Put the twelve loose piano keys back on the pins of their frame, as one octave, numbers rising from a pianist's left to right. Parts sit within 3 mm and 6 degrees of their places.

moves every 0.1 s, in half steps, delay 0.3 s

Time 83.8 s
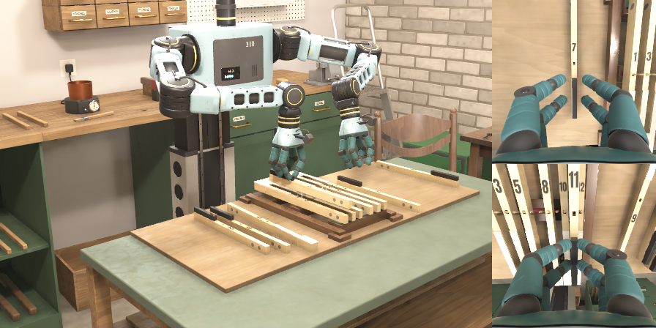C516 R525631673497600497423495437004t518490630i519511630m481510630r481490630e452572657 L580634708516594470422494438022t519519631i519481631m481481632r481519631e597567795

hold
R499500502498500499500
R498500504497500497500
R498502505495500496500
R498504505495500496500
R498508504495500496500
R497510501
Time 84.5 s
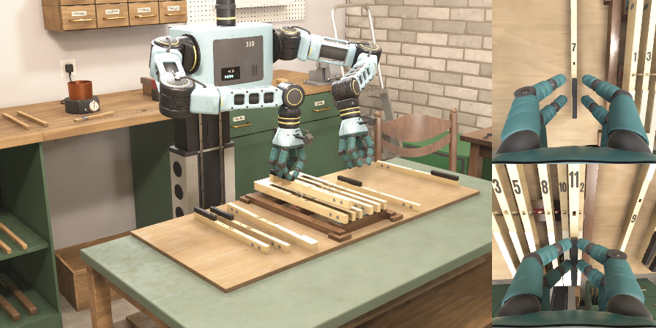C516 R525631674498600496422495437004t519490630i519511630m481510630r481490630e452573657 L580634708516594470422494438022t519519631i519481631m481481632r481519631e597567795

R497512501
R497512501
R497512501
R499510502
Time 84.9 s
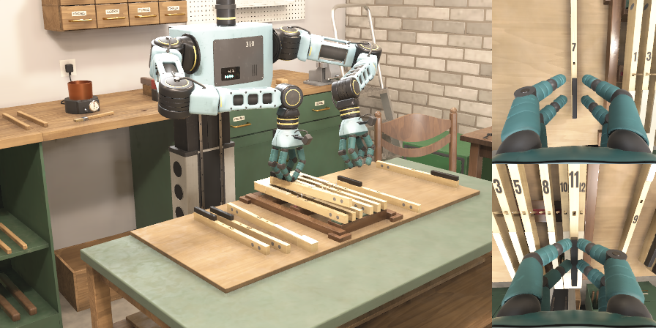C516 R525633674500600494422496437004t519490630i519511630m481510630r481490630e451573657 L580634708516594470422494438022t519519631i519481631m481481632r481519631e597567795

R497512501
R497512501
R497512501
R498510499500500500500
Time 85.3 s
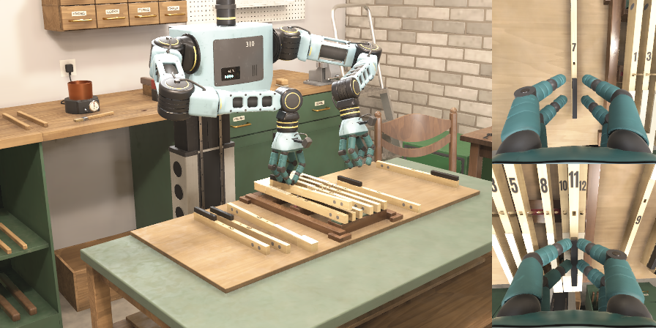C516 R525635674500600494422496437004t519490630i519511630m481510630r481490630e451574658 L580634708516594470422494438022t519519631i519481631m481481632r481519631e597567795

R498510499502500501500
R498510499
R499510502504500502500
R500510500
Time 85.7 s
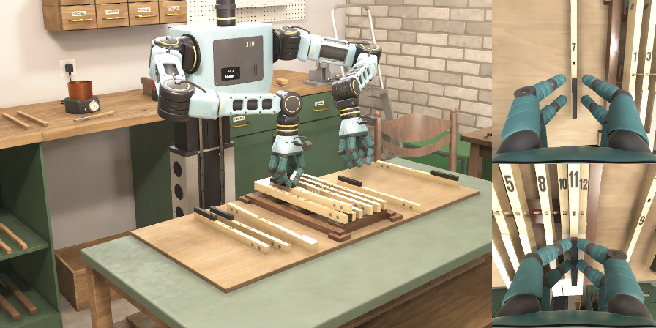C516 R525637674499600494422496437004t519490630i519511630m481510630r481490630e451575658 L580634708516594470422494438022t519519631i519481631m481481632r481519631e597567795

R500508500501500503500
hold
R497500501500500500500
hold
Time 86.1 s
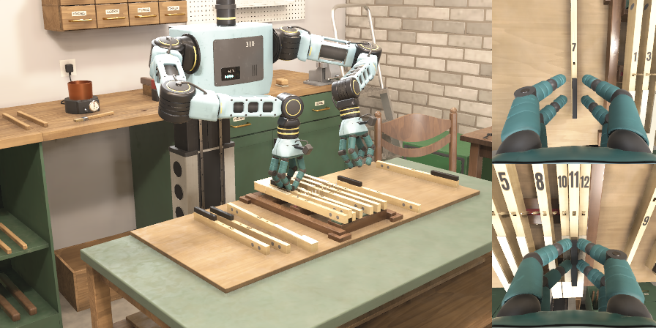C516 R525639674498600496423496437004t519490630i519511630m481510630r481490630e452576658 L580634708516594470422494438022t519519631i519481631m481481632r481519631e597567795

R497498501
hold
Rt500516492i500471481m500471482r500528482
Rt500506497i500489495m500489495r500510495
